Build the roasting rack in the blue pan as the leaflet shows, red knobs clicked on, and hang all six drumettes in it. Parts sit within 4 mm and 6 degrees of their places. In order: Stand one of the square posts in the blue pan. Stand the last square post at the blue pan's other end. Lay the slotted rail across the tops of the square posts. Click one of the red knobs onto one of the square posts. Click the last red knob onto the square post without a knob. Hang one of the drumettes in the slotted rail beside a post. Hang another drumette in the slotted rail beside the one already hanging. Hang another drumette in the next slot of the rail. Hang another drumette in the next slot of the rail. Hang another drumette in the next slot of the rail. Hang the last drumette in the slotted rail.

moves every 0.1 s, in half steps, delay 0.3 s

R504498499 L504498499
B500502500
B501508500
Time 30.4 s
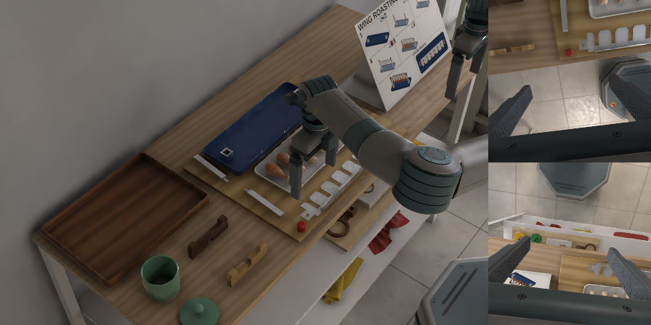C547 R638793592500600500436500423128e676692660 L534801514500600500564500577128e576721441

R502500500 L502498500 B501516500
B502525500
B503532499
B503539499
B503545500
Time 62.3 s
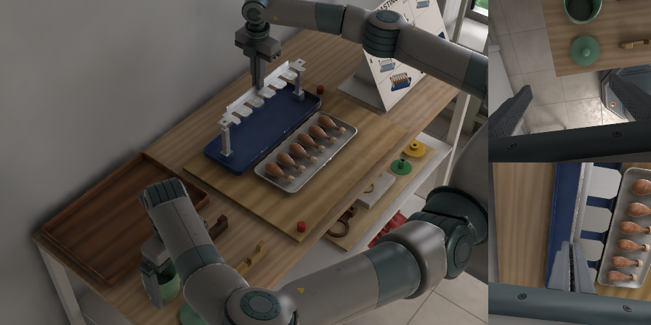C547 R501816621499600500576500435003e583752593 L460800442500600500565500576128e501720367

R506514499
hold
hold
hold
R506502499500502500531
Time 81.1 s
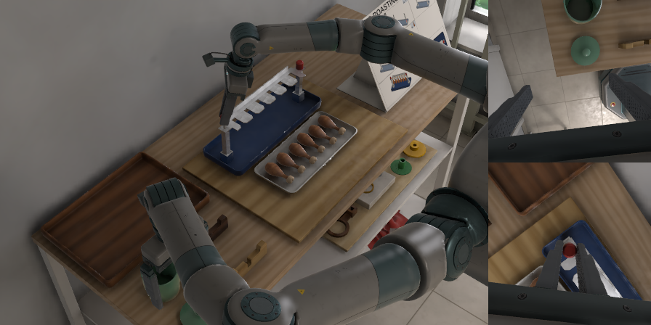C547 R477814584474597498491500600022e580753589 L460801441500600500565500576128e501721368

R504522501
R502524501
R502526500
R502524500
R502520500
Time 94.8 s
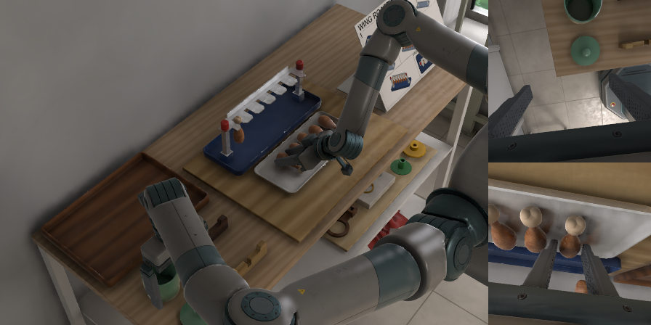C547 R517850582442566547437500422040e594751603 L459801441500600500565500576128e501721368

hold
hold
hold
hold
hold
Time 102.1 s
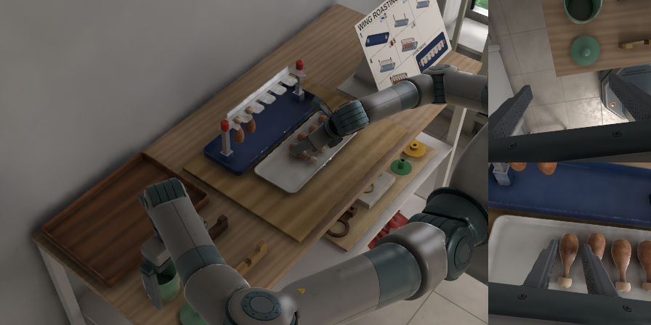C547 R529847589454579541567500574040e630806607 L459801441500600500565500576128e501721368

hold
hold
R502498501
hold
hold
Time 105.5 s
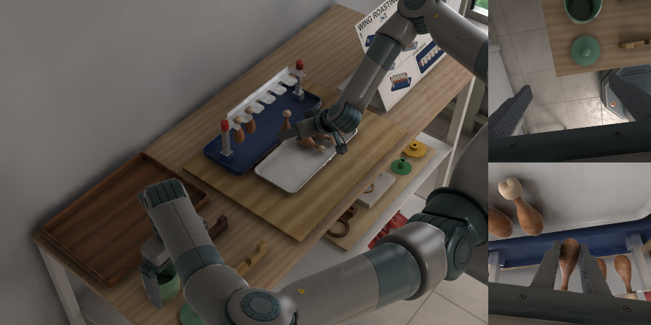C547 R518840598444567549427489432029e607746612 L459801441500600500565500576128e501721368

R485490514509496504500
hold
hold
hold
R502498501500500500500
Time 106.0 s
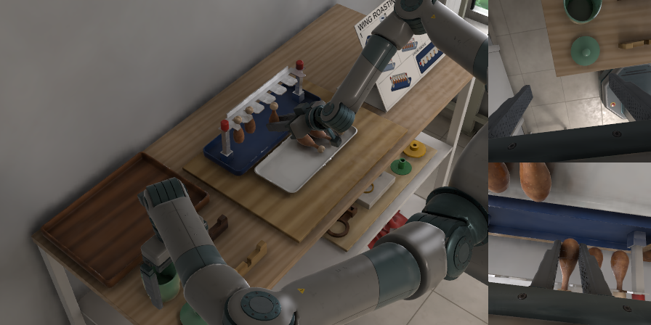C547 R511836604438558553435500424029e606747611 L459801441500600500565500576128e501721368

R502498500
R497498505502500500500
R490496511504498501500
R480496521506498501500
R472498527
R466500531
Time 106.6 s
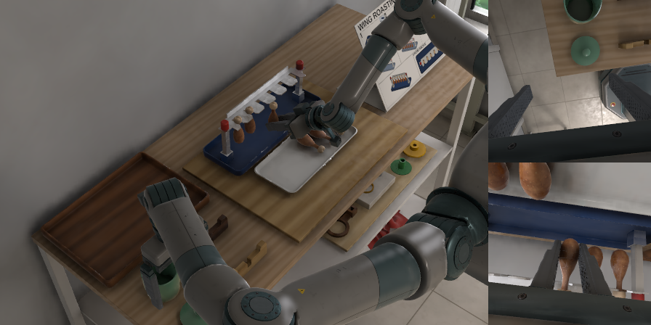C547 R511836604438557554435500424029e606747611 L459801441500600500565500576128e501721368

R464502531
R472504527
R483506516
R494506508
R500504502
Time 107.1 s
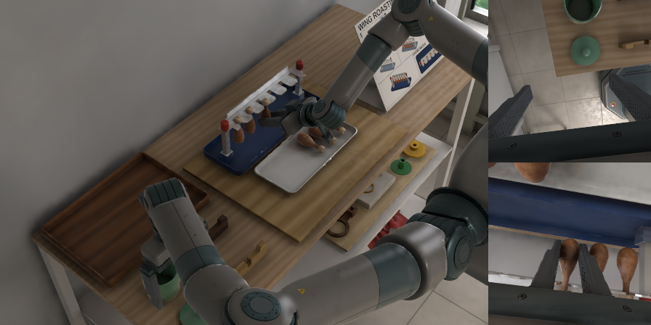C547 R504837610437556555435502424029e603748610 L459801441500600500565500576128e501721368

hold
hold
R502500501500500500511
hold
hold
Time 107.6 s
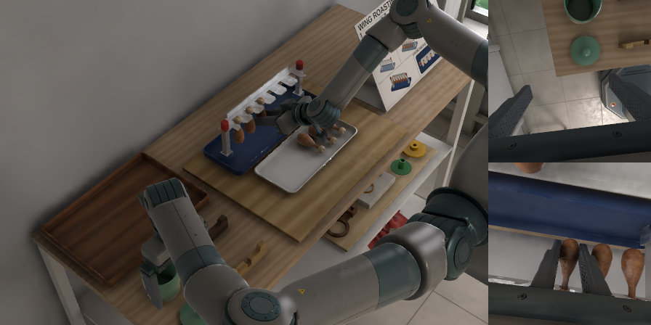C547 R502838612437556554436502424029e603749609 L460801441500600500565500576128e501721368

hold
hold
hold
R507496496
R524496482498500500500
R549498465498500499500e512492507
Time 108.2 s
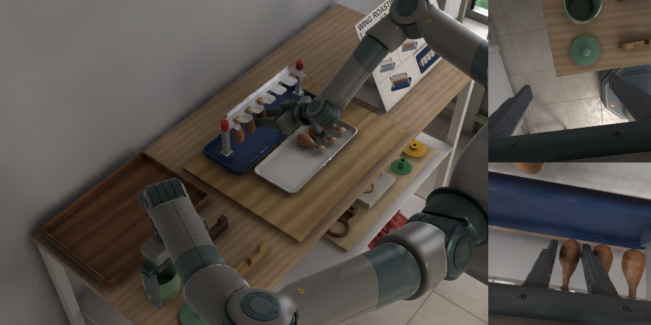C547 R502838612437556554436502424040e603749609 L459801441500600500565500576128e501721368

R579498452493500496500e524480513
R605498450489502490500e545490526
R620498451487502487500e567502537
R625498455484502485500
R624502460484500485500
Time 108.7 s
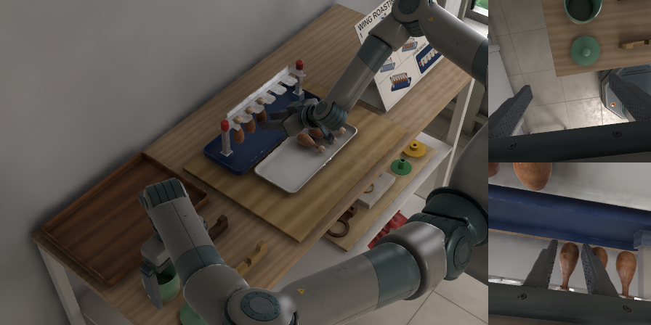C547 R510838606438558553436501423040e607747612 L459801441500600500565500576128e501721368

R615506464484500485500
R589514477488500486500e555512524
R559522490491500490500e546528520
R533520498e529534511
hold
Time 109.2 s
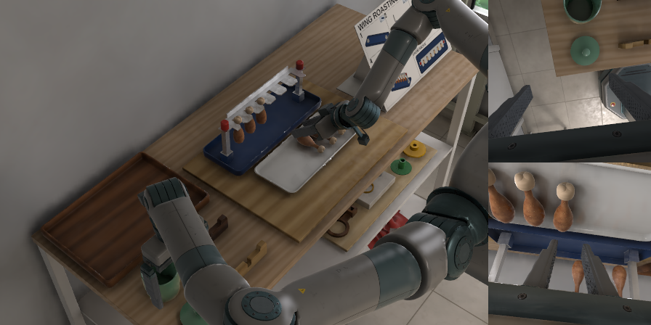C547 R535838597445569547435500424040e622747619 L460800441500600500565500576128e501721368

R506504501
hold
hold
R492512508498500500496
R479526517
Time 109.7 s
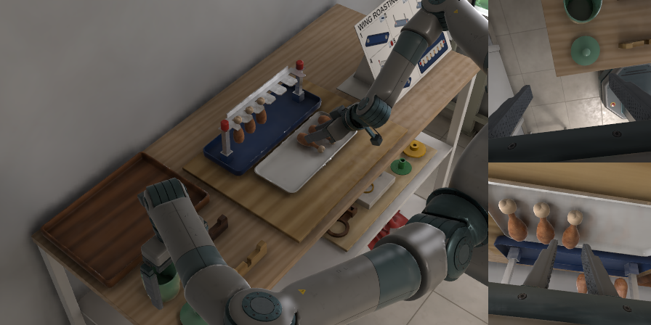C547 R540841596447572545435500424040e626751621 L459801441500600500565500576128e501721368

R473536523
R471538525
R477534522500500500500
R482528519
R490516511
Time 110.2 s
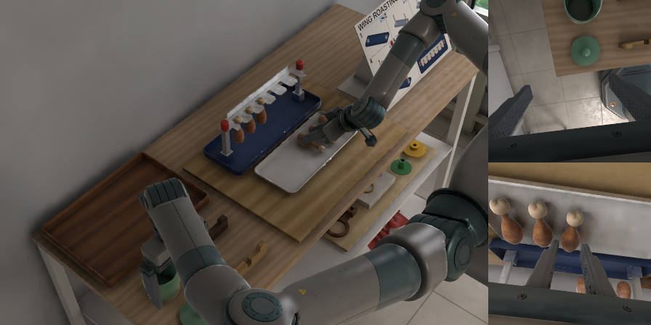C547 R536847600447573544435499424036e624754620 L459801441500600500565500576128e501721368

R497508505
hold
hold
hold
R502498500500500500491
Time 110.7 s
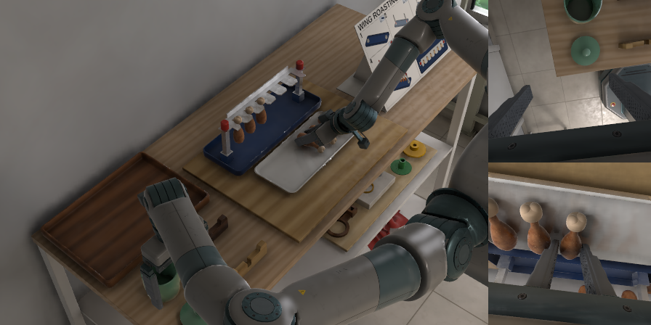C547 R533851602447573544435500424036e623757620 L459801441500600500565500576128e501721368

hold
hold
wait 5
R492472510498506507500
R483448516493516514500
R485450516473542531500e522512507
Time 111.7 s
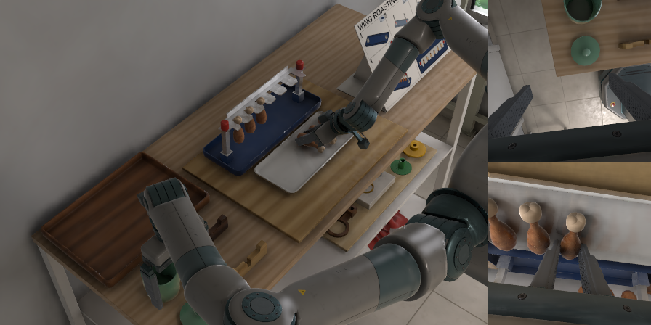C547 R533851602448573544435500424029e623756620 L459801441500600500565500576128e501721368

R494470508450568547500e533546509
R501490504434588559500
R502496501427596563500
R502498501425600565500
R502498501425600565500
